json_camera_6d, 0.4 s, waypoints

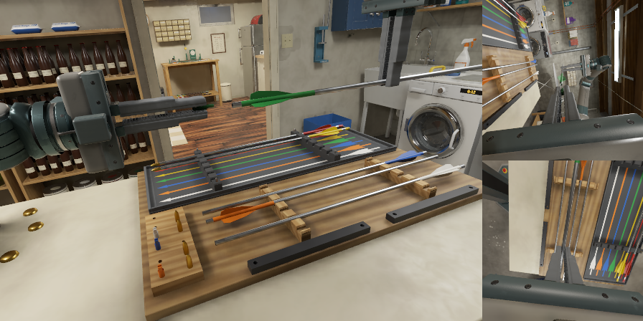R 284 -156 519, 8 91 41, -35 -36 86, 8. L -66 -80 408, 94 -20 29, -6 -91 -41, 7. Base. Camera 373, -7 -91 -42
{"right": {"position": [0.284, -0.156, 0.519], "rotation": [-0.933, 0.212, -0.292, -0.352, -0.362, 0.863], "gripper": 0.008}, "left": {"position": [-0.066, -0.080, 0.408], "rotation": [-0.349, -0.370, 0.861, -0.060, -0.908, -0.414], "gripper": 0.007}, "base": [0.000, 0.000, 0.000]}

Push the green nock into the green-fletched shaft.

{"right": {"position": [0.285, -0.163, 0.519], "rotation": [-0.933, 0.215, -0.290, -0.352, -0.364, 0.862], "gripper": 0.000}, "left": {"position": [-0.060, -0.081, 0.409], "rotation": [-0.349, -0.368, 0.862, -0.068, -0.907, -0.415], "gripper": 0.000}, "base": [0.000, 0.000, 0.000]}
